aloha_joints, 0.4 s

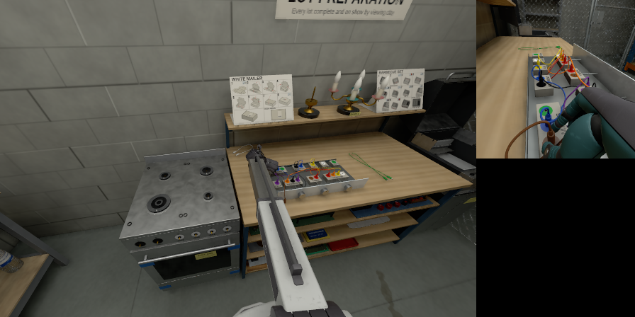R joints 9 82 287 -49 -75 136, 845 -283 65, 47 -30 -83, -54 -84 0, 3, tips 15 32 122, 16 63 122, 6 36 86, -9 31 79, -18 33 71. Torso joints 692. Base. Camera 39 151 825, 77 -18 -61, -23 -97 0
[0.161, 1.426, 0.287, -0.863, -1.301, 2.370, 0.03, 0.015, 0.032, 0.122, 0.016, 0.063, 0.122, 0.006, 0.036, 0.086, -0.009, 0.031, 0.079, -0.018, 0.033, 0.071, 0.692, 0.000, 0.000, 0.000]

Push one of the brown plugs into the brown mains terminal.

[0.160, 1.427, 0.287, -0.863, -1.302, 2.370, 0.00, 0.015, 0.037, 0.122, 0.017, 0.060, 0.122, 0.006, 0.037, 0.087, -0.009, 0.031, 0.078, -0.018, 0.033, 0.071, 0.692, 0.000, 0.000, 0.000]
